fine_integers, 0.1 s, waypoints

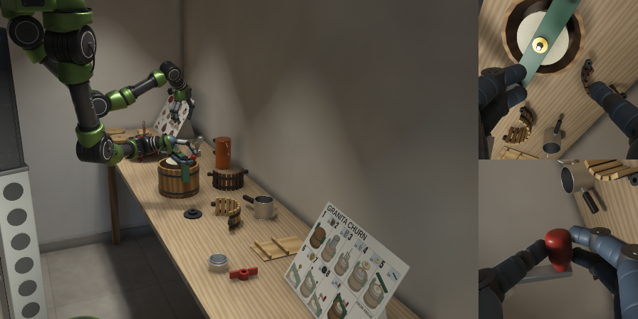R 591 -113 1058, 71 -56 -42, -25 36 -90, 17, tips 0 -16 144, 12 18 146, -12 18 146. L 700 125 1149, 0 0 -100, 98 20 0, 59, tips 0 39 146, 12 -38 146, -12 -37 147. Base. Camera -483 -1741 1753, 59 73 -34, 78 -63 2
59095,-11279,105796,-8595,21091,-12623,1682,0,-1630,14410,1151,1758,14615,-1151,1767,14612,69978,12549,114869,19812,24342,12,5908,0,3873,14561,1151,-3756,14646,-1152,-3735,14686,0,0,0

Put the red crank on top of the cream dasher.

60054,-7770,106790,-12823,19272,-15132,221,0,878,13204,1152,-535,13620,-1152,-535,13636,69990,12457,114835,19813,24345,20,5890,0,3847,14562,1152,-3714,14724,-1151,-3773,14690,3,5,-1
